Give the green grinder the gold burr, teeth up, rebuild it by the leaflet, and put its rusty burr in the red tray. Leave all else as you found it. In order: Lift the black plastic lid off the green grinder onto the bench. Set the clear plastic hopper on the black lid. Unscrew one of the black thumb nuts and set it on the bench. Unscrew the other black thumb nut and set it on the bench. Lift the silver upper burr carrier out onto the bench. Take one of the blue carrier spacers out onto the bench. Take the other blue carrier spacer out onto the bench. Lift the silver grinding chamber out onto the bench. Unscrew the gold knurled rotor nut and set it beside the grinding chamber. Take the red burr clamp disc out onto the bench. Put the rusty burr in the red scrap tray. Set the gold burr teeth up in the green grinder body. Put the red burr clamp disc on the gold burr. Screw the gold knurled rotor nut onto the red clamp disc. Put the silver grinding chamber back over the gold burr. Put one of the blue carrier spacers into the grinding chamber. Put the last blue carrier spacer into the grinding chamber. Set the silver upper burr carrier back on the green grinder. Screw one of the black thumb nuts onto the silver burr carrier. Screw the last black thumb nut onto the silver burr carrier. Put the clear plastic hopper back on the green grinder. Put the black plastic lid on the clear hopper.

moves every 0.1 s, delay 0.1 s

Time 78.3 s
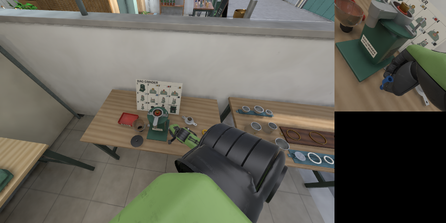C553 R510696339499600501467499594009t515534624i524557626m506557625r490543556e567625265 E460553

R519544484500495500500t502513496i498493497
R517542487500497500500t502512496
R512537490500498500500t502513496
R506527495
R502517499500499500500t502511497
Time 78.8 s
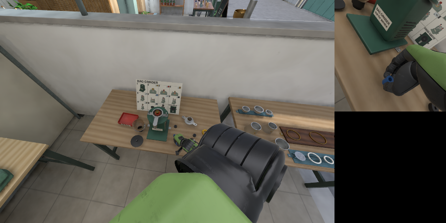C553 R517717332499600500461499592009t515534624i524557625m506557625r490543556e564627262 E460553

R500508500
R499502500
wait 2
Rt501509497i499495498m500496498
Rt500503499i500498499m500499499
Rt500499500i500501500m500501500
Rt500498500i500502500m500502500
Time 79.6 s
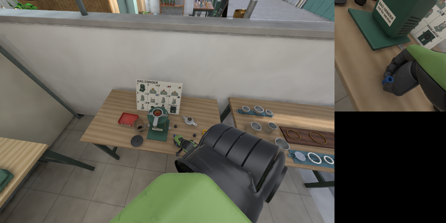C553 R517719332499600501461499592010t515533624i525557625m506558625r490543556e563628262 E460553

R500499500t500497500i500503500m500503500
R500497500t501500500i499500500m500501500
R500490500t500496500i500506500m500506500r500500501
R500481501500501500500t500488500i500514500m500514500r500499505
R498472505t500480500i500522500m500521500r500497506
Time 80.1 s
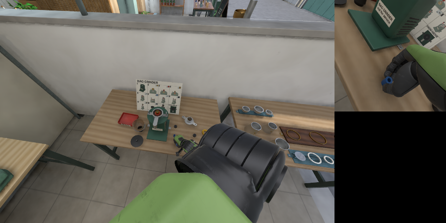C553 R517716332499600501461499592019t515529624i524563625m506563625r490543557e565627262 E460553

R496467509500502500500t500475500i499525500m500525500r500498507
R493464514500503499500t500474500i499525500m500526500
R492465517500505499500t500477498i500523499m500524500r500500503
R490465520500506499500i500514499
R490466520500507499500t500494499r500500501
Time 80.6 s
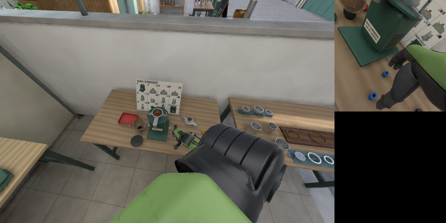C553 R514698339501600501467499594096t515492624i524603625m506602626r490540565e570624267 E460553

R491466519500508499500
R491465519500508499500
R491465520500509499500
R491466520500510499500
R491466520500510499500
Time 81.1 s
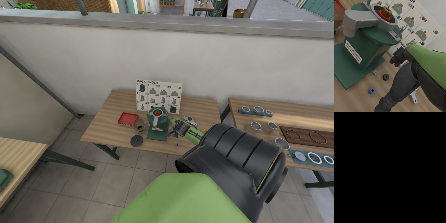C553 R509679350502600501483499598096t515488623i524605625m506606625r490540566e568624277 E460553

R491465520500510499500
R491465520500510499500
R490466520500509499500
R485470521500506498500
R480475522499501498500
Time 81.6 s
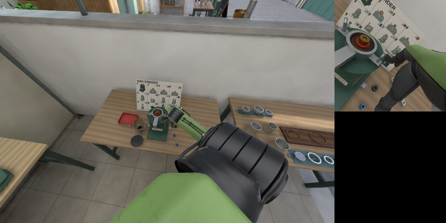C553 R504661361504600501500499600096t515489623i524605625m506606625r490540566e557626290 E460553

R473485522500494499500
R467496520500488499500
R465505517500485499500
R465510514501485499500
R468515512501486500500
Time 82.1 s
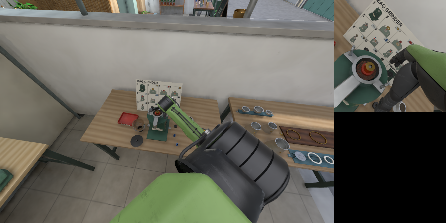C553 R488657371507600501484500599096t515489623i524605625m506606625r490540566e538629297 E460553

R474519509501488500500
R485522505500492500500
R495523502500496500500
R499520500500498500500
R500514499500498500500
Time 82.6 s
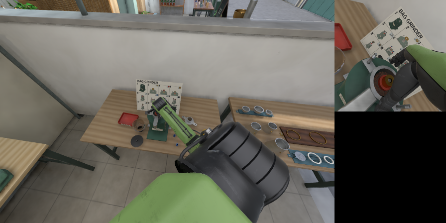C553 R479668375507600502469500595096t515489623i524605625m506606625r490540566e532630296 E460553

R500507499
hold
hold
R500500500t500508501i500496501m500496500
Rt500516501i500488501m500488500
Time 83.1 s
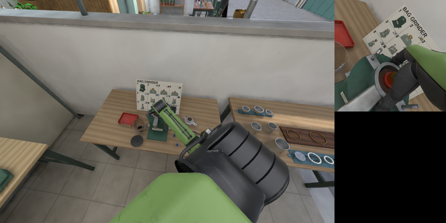C553 R479671375507600502467500594096t515491624i524603625m506605625r490540566e532630295 E460553

Ri500488501
R500500500t500512500i500490499m500489500
Rt500499500i500503499m500488500
Rt501512501i500497501m500496500
Rt502535497i499486501m500488499r500500498
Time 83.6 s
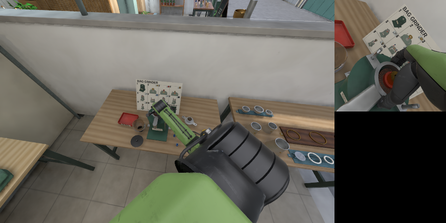C553 R479671375507600502467500594080t515499624i524595625m506592626r490540566e532630295 E460553

Rt504556488i498475500m500479496r500500497
Rt504558485i498473499m499473495
Rt504557484i498471498m499472494r500500497
Rr500500497
hold
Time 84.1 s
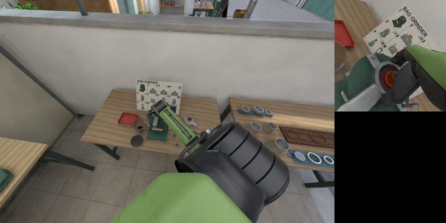C553 R479671375507600502467500594075t515504625i524593626m505593625r490541561e532631295 E460553

Rr500501497
hold
hold
Rr500501498
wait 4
R500491501
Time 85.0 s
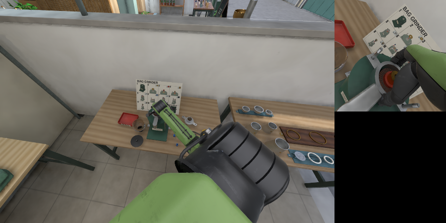C553 R479671375507600502467500594075t515504624i524593626m505593625r490542557e531631295 E460553

R500481501501500499500
R500474501501499498500
R499471501501499498500
R499471501501500499500
R501472499500501499500
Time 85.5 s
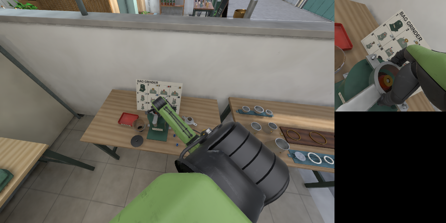C553 R479661375510599503467500594075t515503624i524593626m506593625r490542557e532629298 E460553

R507479493499503499500
R516487484499505499500
R527496473498508499500
R534500466497510499500
R537504463497511500500
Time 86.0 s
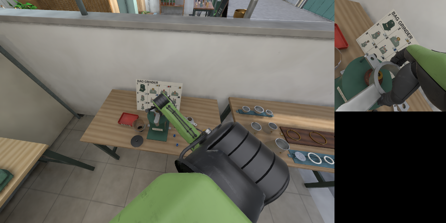C553 R488654366511599501476502597075t515504624i524593626m505593625r490542557e542629294 E460553

R537507463497512500500t502556484m501472495r500501499
R537514466496513500500
R537521470496513499500
R535529476496511500500
R533535482496510500500
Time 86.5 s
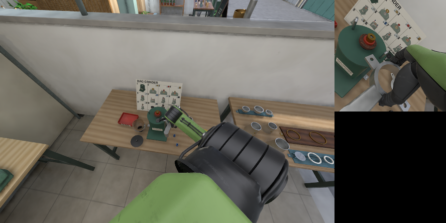C553 R508662348511599493498507600074t513504624i525593626m507594625r490543556e564625282 E460553

R530541488496508500500
R527544492496506500500t506556484i496471498
R526546495497505500500
R526546496497505501500
R526546496497505501500
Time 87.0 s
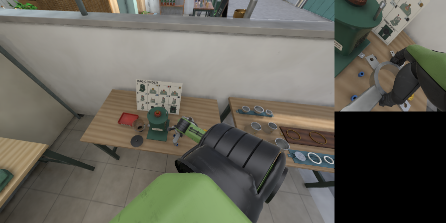C553 R524685343510599486511513599075t513504624i524593626m507594625r490543556e572622275 E460553

R525547496497505501500t507556484
R523547497497503501500
R519545497497501501500
R511535498498497500500
R503524499499494500500
